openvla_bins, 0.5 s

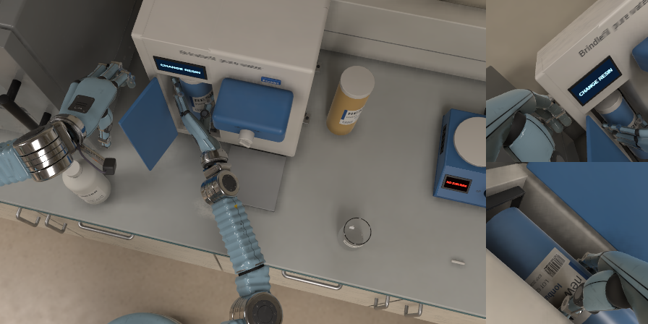R -75 -165 1246, 58 -78 22, -81 -54 23, 75, tips 20 88 122, 27 182 113, 7 178 126, -12 179 117, -38 172 85. L -249 -100 996, 2 32 95, -23 92 -30, 108, tips 16 -23 126, 25 -155 127, 6 -155 127, -11 -156 122, -28 -156 103. Camera 1337, -2 -32 -95

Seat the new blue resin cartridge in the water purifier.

128 130 137 128 128 128 144 128 128 128 128 128 128 128 128 128 128 128 128 128 128 128 128 128 128 128 128 128 255 128 128 128 128 128 128 128 128 128 128 128 128 128 128 128
